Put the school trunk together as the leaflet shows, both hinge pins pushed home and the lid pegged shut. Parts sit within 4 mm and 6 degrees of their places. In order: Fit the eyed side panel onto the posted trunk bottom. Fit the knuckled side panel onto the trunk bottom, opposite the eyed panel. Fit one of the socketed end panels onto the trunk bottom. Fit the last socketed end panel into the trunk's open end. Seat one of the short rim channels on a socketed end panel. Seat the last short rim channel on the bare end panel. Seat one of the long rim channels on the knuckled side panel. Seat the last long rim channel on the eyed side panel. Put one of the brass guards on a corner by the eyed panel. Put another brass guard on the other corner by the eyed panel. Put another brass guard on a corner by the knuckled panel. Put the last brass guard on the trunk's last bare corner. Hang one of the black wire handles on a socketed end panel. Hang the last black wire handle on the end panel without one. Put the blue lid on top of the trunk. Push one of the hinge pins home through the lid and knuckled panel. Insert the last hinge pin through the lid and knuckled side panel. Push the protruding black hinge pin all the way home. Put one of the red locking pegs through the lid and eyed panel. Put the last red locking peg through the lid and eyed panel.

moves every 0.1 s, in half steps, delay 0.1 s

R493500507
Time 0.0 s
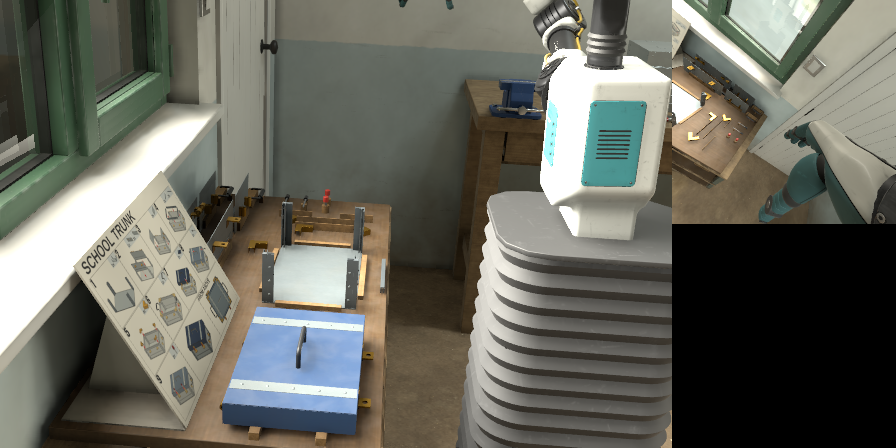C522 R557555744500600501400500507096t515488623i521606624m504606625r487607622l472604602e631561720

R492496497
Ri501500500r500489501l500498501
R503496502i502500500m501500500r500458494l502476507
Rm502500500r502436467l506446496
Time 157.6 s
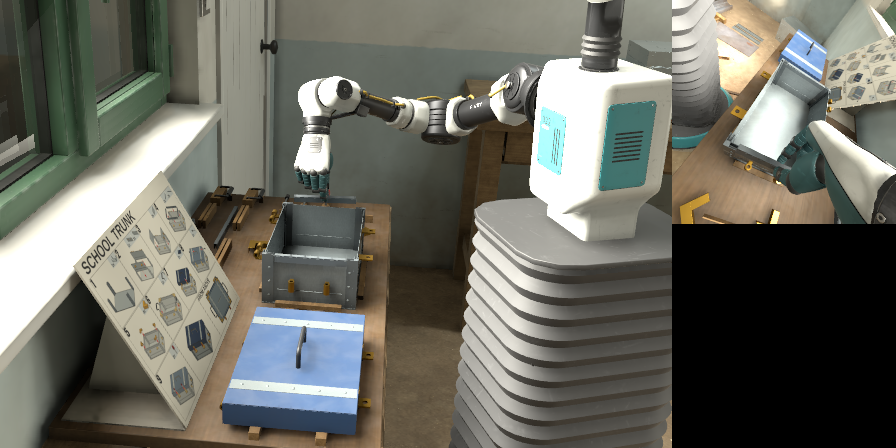C522 R499654659513597519484521404000t515538624i517555625m507545563r490539558l479539553e567618696

R503496495515502502500
R503498495515502502500
R503496495515502502500
R503496495511502502500
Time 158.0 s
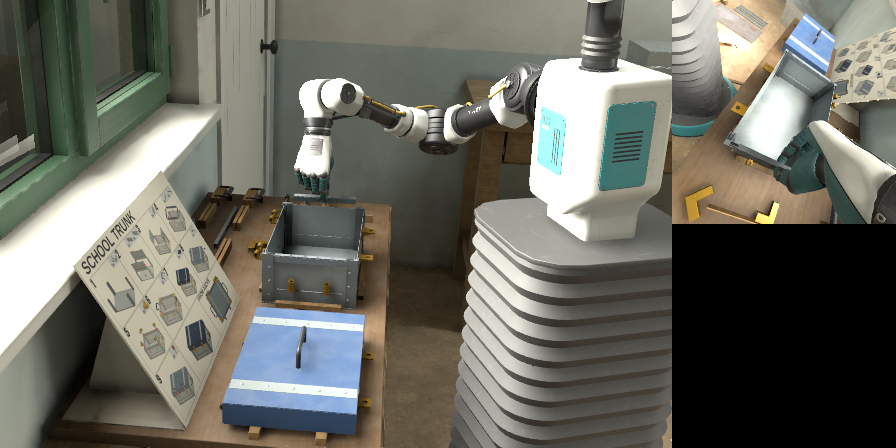C522 R499653659511595529483531406000t515538624i517555625m507545563r490539558l479539553e566623693

R502496497506500501500
R501498498504500500500
hold
hold
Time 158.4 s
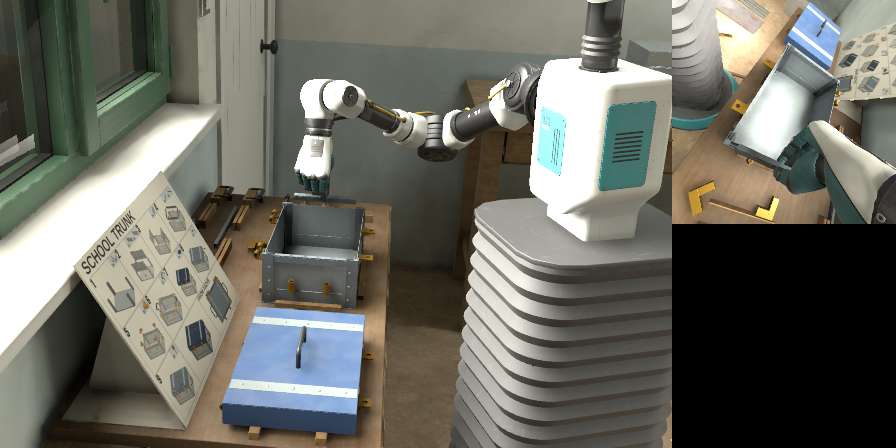C522 R499653659511593534482535408000t515538624i517555625m507545563r490539558l479539553e565626690

hold
hold
R503496499494498499500
R502496501489498498500
R501496503485498498500
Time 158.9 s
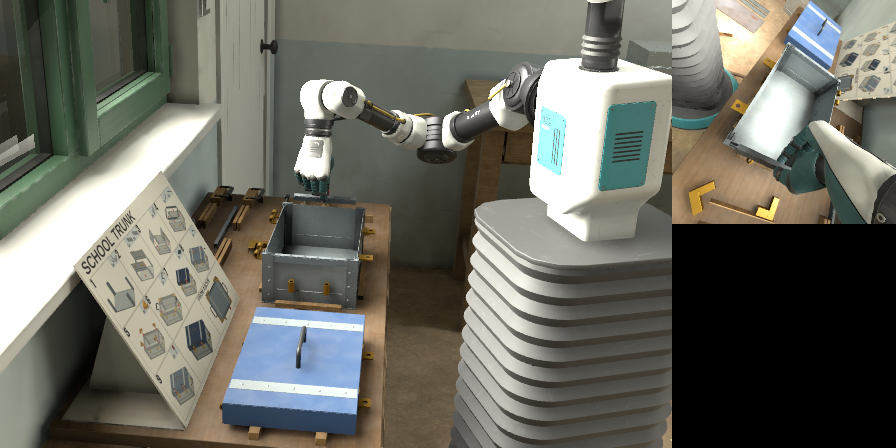C522 R499653659511594532483534407000t515538624i517555625m507545563r490539558l479539553e565625691

R502496501483500497500
R502496501483500497500
R500496500483500497500
R499496502483498497500
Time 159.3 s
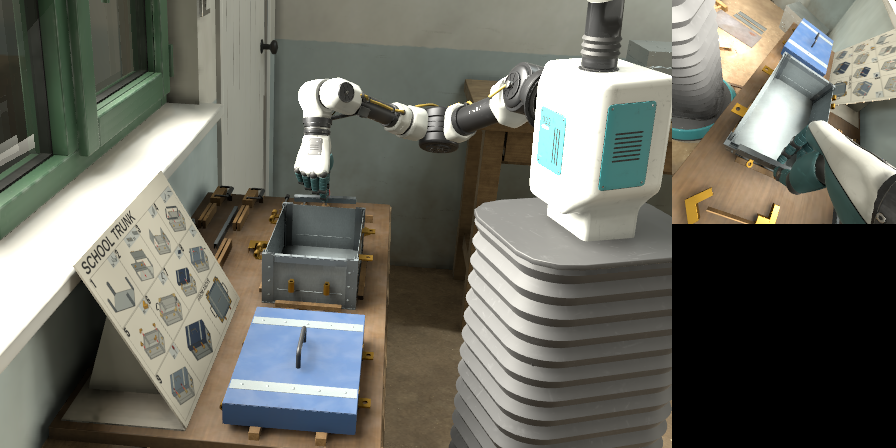C522 R499654659513596524484526405000t515538624i517555625m507545563r490539558l479539553e567621694

R501496503483498497500
R501496503483498497500
R502496501483500497500
R502496501483500497500
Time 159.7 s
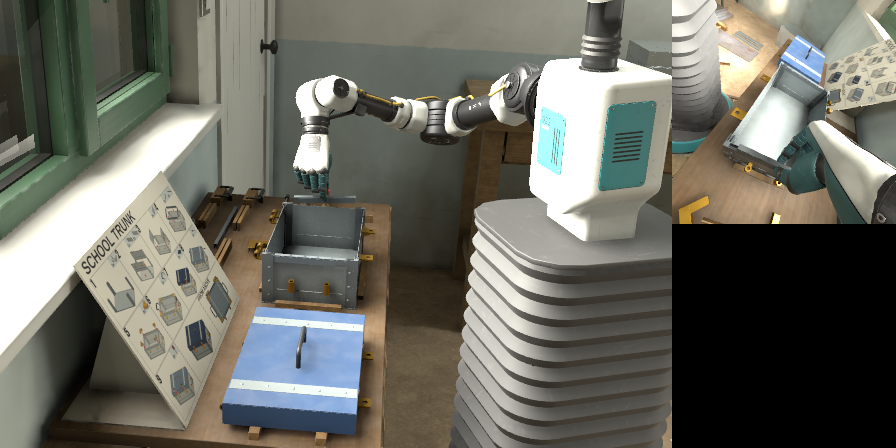C522 R499653659515598513486515402000t515538624i517555625m507545563r490539558l479539553e567617697

R502496501486500496500
R501494503485500498500
R499494502485498498500
R502496501485498498500
